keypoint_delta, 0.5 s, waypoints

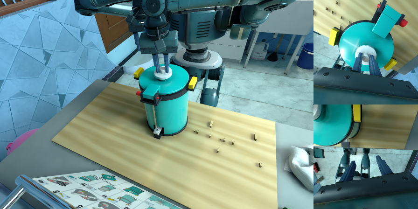R -68 303 657, 0 100 0, -98 0 17, 60. L -7 304 486, 5 99 9, -99 3 17, 20. Base. Camera 583, -6 70 72, 100 9 0

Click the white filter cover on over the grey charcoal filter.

R500500500 L503501507517500491480501498 B500500500
